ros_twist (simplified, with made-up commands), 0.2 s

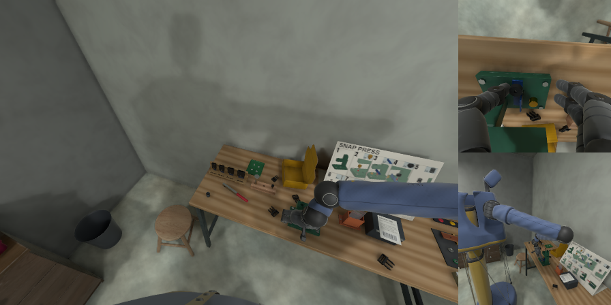R 561 -236 43, 34 -3 -94, 15 99 3, 85, tips 0 -57 176, 15 50 178, -15 50 178. Base. Camera 136 7 882, 70 15 -70, 20 -98 -1

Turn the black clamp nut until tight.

twist: {linear: {x: -0.030, y: 0.060, z: -0.001}, angular: {x: 0.00, y: 0.00, z: 0.00}}
gripper: {position: 0.074}
thumb: {thumb_x: 0.000, thumb_y: 0.012, thumb_z: 0.005}
index: {index_x: 0.000, index_y: 0.000, index_z: 0.000}
middle: {middle_x: 0.000, middle_y: 0.000, middle_z: 0.000}
cmd_vel: {linear: {x: 0.000, y: 0.000}, angular: {z: 0.00}}
